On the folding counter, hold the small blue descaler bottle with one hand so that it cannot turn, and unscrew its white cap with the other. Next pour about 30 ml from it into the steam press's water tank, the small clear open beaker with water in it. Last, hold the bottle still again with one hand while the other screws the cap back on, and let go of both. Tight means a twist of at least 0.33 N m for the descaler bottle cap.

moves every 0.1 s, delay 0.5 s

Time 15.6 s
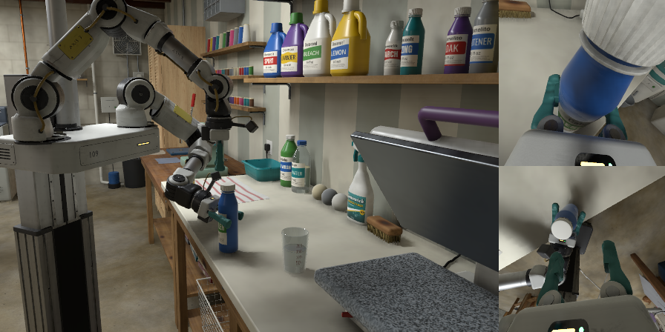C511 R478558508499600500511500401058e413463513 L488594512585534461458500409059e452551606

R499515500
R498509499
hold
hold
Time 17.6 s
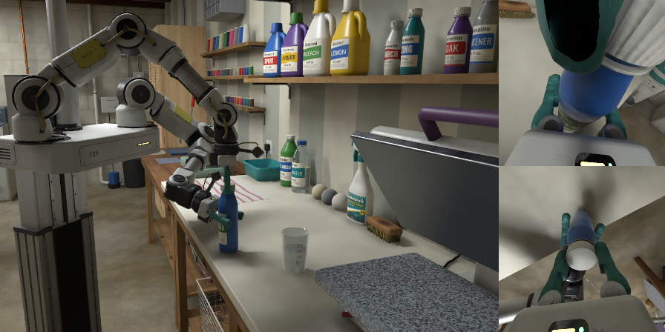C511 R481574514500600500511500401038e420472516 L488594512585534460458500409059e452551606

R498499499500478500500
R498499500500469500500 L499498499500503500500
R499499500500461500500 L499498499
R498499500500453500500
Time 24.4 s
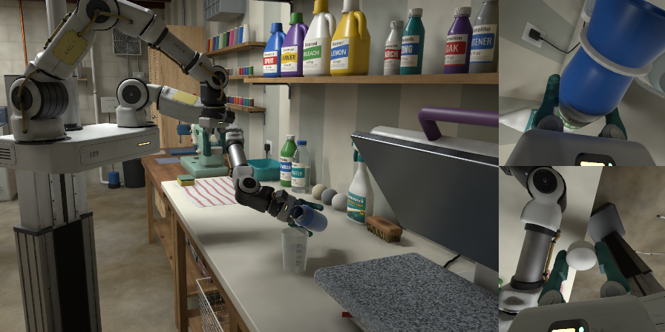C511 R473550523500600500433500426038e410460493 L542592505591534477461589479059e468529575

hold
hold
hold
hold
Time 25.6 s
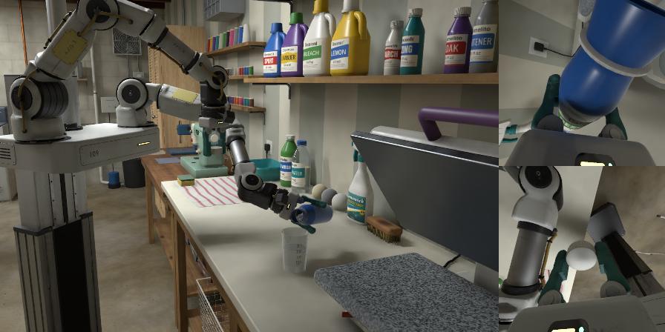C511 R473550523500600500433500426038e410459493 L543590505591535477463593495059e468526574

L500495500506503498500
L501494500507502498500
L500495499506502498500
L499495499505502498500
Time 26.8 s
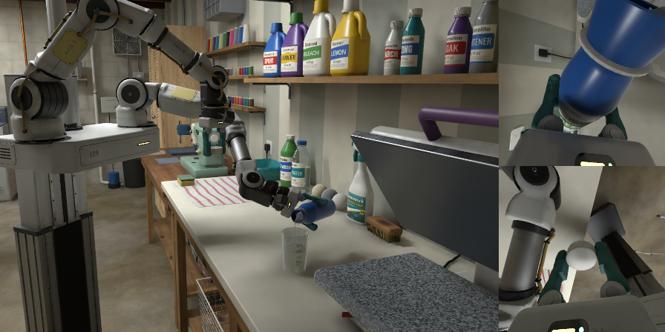C511 R472550523500600500433500426038e410459493 L544588504591534477467594507059e469523573

hold
hold
hold
hold
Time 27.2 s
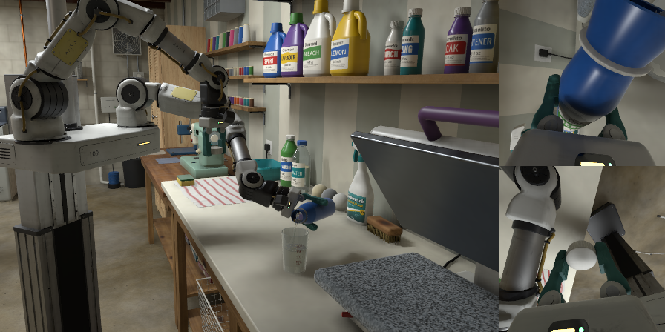C511 R472550523500600500433500426038e410459493 L544588504591534477467594507059e469523573

hold
hold
hold
hold
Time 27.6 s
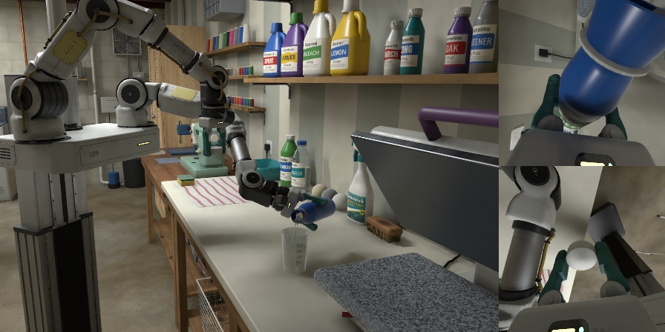C511 R472550523500600500433500426038e410459493 L544588504591534477467594507059e469523573

hold
hold
hold
hold
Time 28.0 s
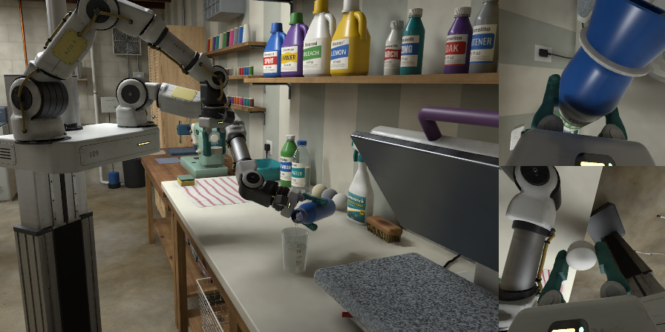C511 R472550523500600500433500426038e410459493 L544588504591534477467594507059e469523573

hold
hold
hold
hold
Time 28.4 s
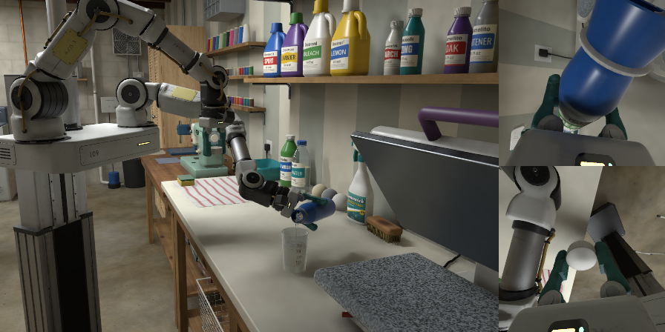C511 R472550523500600500433500426038e410459493 L544588504591534477467594507059e469523573

hold
hold
hold
hold
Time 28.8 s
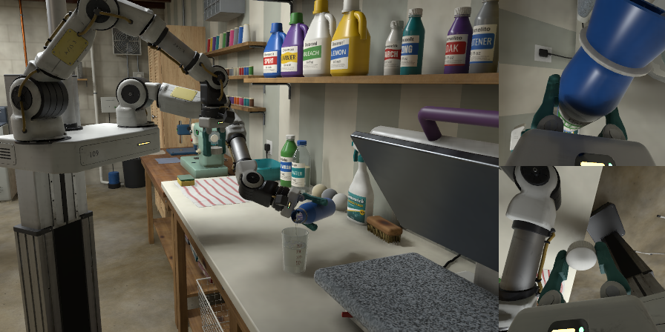C511 R472550523500600500433500426038e410459493 L544588504591534477467594507059e469523573

hold
hold
hold
hold
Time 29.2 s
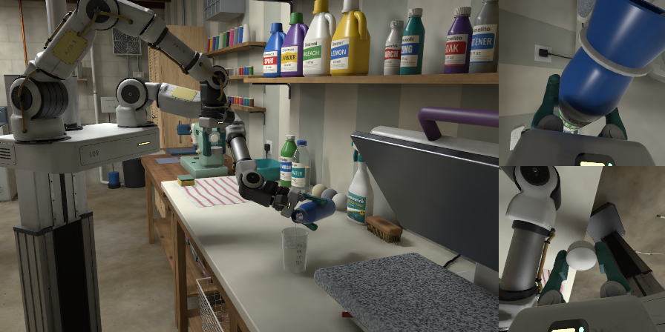C511 R472550523500600500433500426038e410459493 L544588504591534477467594507059e469523573

hold
hold
L498499500500500500500
L497501501496499501500
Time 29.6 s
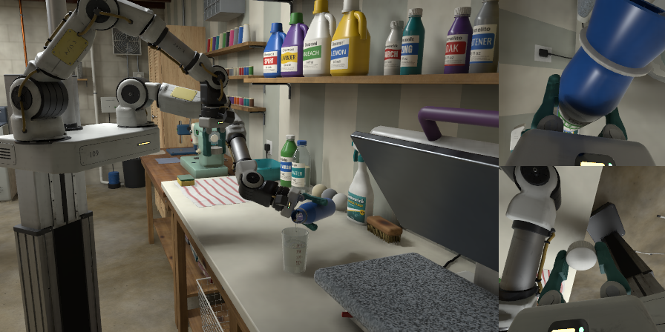C511 R472550523500600500433500426038e410459493 L544588504591534477467594507059e469523573

L496504501492497503500
L496506502488495504500
L496506502485494504500
L495506501483494504500e497516506
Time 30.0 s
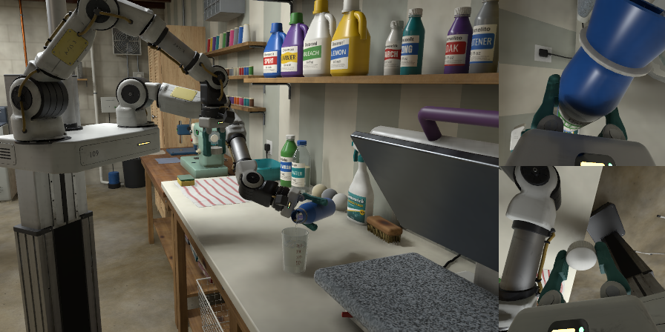C511 R472550523500600500433500426038e410459493 L544588504591534477467594506059e469523573

L493506501483494504500
L488503502483494505500
L482499505483495505500
L477497506484496505500
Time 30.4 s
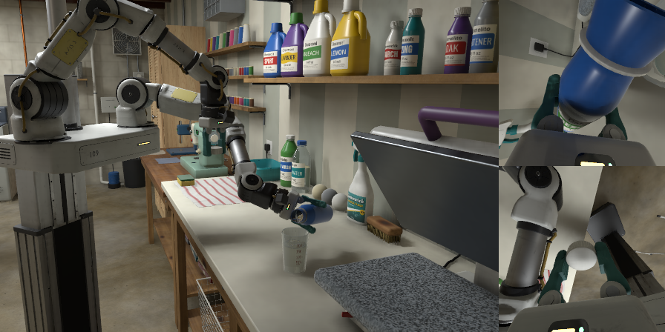C511 R472550523500600500433500426038e410459493 L543591505591535477462592489059e468526574

L473497507483496505500
L472497506483496506500e497509523
L471498506483496506500
L471497505484496506500
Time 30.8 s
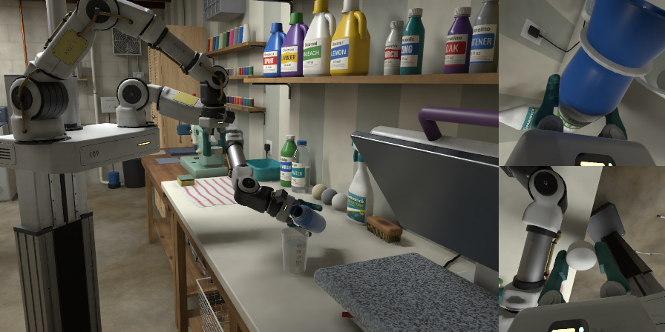C511 R473550523500600500433500426038e410460493 L539593506591535476458583464059e467531579

L471498504484497506500
L470498503483497506500e492513518
L470498503483496506500e490516518
L470498503483496506500
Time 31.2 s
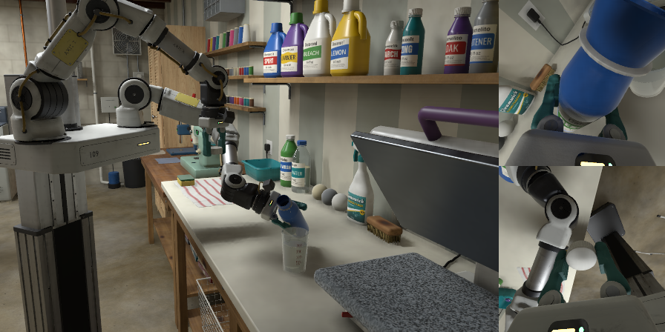C511 R472550523500600500433500426038e410460493 L528592509589536473455568443059e466533589

L470499503483496506500
L470499502483496506500
L470499502484496506500e486517512
L470499501484496506500
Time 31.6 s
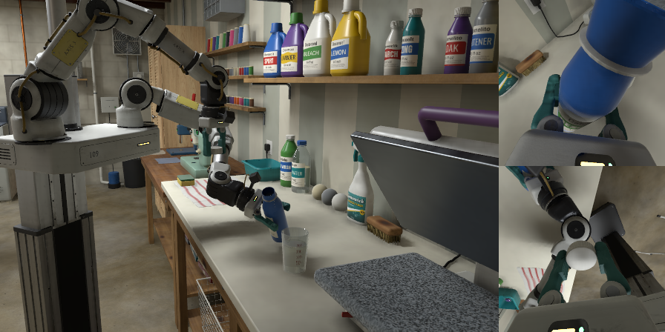C511 R472550523500600500433500426038e410460493 L516592510587537468453548426059e463538597

R499500500 L469499501483496506500
R501504499 L470498501485497505500
R503508497 L472499501488498504500
R506515495 L475503501e490511504
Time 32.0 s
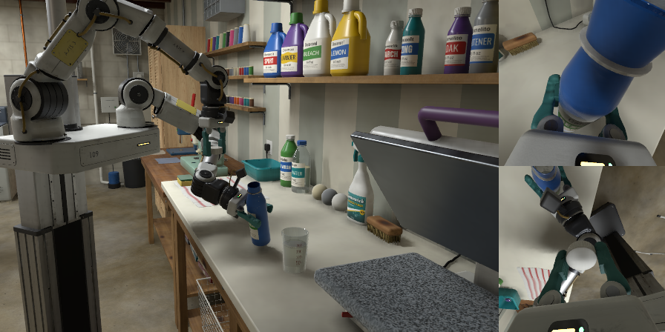C511 R472550523500600500433500426038e410460493 L505591511586536465455525414059e458544603

R508519495 L478507501
R508516496 L485508501500500500500
R505510497 L493507500
hold
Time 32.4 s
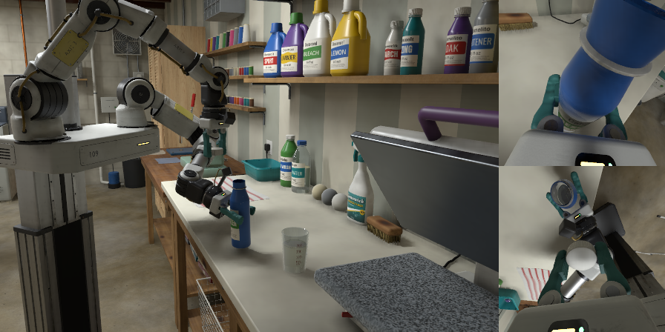C511 R473552523500600500433500426038e412461493 L493591512585535461458502409059e453549606

R499500499
L498499500
hold
hold
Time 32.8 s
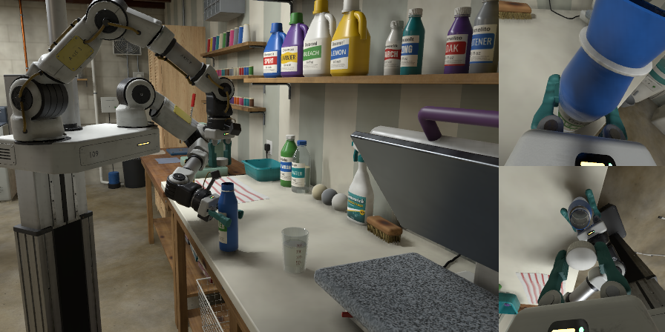C511 R477559521500600500433500426038e416465492 L487594512585534461458500409059e451552607

hold
R501504496
R504510491
R506518486
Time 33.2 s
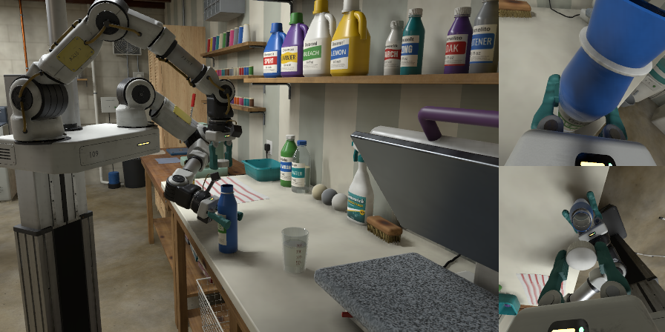C511 R477559521500600500433500426038e416466492 L487595512585534461458500409059e451552606

R508522484
R506521488
R502514494
R499507498
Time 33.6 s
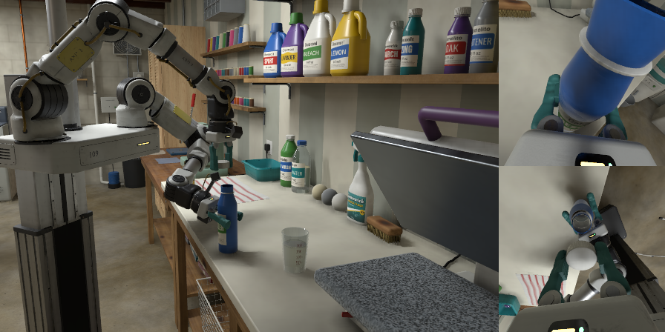C511 R478561519500600500433500426038e417467491 L487595512585534461458500409059e451552606

hold
hold
hold
R499500500
